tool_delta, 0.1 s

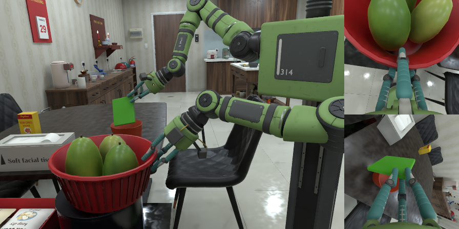R -180 206 1024, -85 53 4, -53 -85 1, 19. L -69 307 619, -72 70 4, -42 -47 78, 29. Camera 454, -1 27 96, 100 4 0

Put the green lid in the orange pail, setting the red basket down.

R462507503498480490495 L501501499495505501471
